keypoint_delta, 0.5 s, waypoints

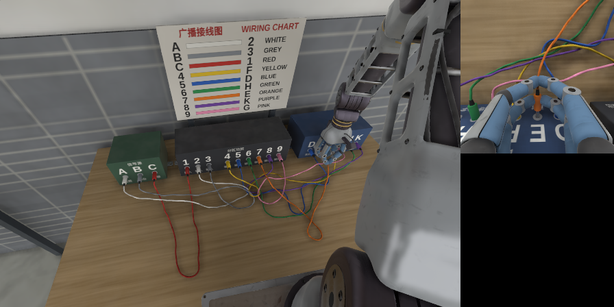R 363 584 529, 1 100 -6, -98 0 -19, 0, tips 19 -2 147, 18 7 148, -18 11 146, -18 -11 146. Base. Head -10 47. Camera 637, 0 73 69, 100 0 0

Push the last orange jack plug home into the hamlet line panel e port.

R496498526t499531477i500455464m500459471r500541471 B500500500
